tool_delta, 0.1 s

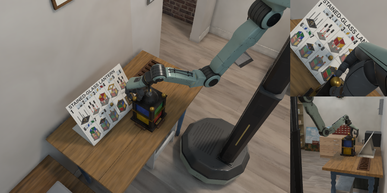R -54 1064 817, 0 100 1, -94 0 35, 14, tips 18 33 149, 22 79 150, 8 54 83, -13 50 76. Base. Camera 1285, 0 79 61, 100 -1 0

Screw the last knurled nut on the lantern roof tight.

R500500500500500500494t486505500i513495500m500500500r500500500 B500500500
